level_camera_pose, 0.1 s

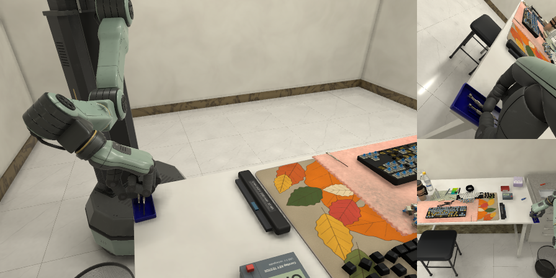R -179 423 473, 3 99 -10, 96 0 27, 0, tips 22 44 128, 25 64 130, 8 54 76, -14 51 67. Camera 432, -2 49 87, 100 4 0
R455606368503599490596500527000t500500500i500500500m500500500r500500500

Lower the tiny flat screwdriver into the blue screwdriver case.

R455606368503599490596500527003t500494500i499508500m500498508r500497507
